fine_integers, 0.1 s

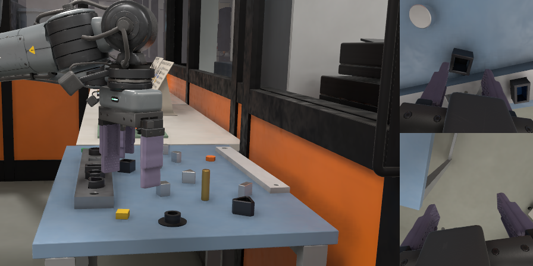R 331 -376 152, 0 0 -100, 51 -86 0, 94. L 349 209 58, 0 0 -100, -43 -90 0, 54. Base. Camera 290 -1086 333, 20 97 -17, 98 -19 3
33052,-37639,15222,-30287,-8319,-41,9400,34940,20879,5801,30648,-6874,-29,5362,0,0,0

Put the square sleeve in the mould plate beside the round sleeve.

33001,-37626,15203,-30282,-8319,-28,9400,35494,21624,5255,30536,-7461,70,5362,-2,1,0
